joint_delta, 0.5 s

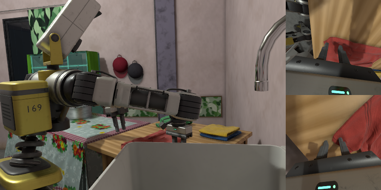R joints 72 46 -86 91 -103 82 -132, 474 -231 20, 0 0 -100, 4 100 0, 34. L joints 67 35 -71 113 74 -93 -16, 397 80 92, 5 -15 -99, 100 1 5, 31. Torso joints 307. Base. Camera -324 -832 400, 69 71 -12, 71 -70 -5

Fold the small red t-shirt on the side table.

R495498498497496494500500 B500500500
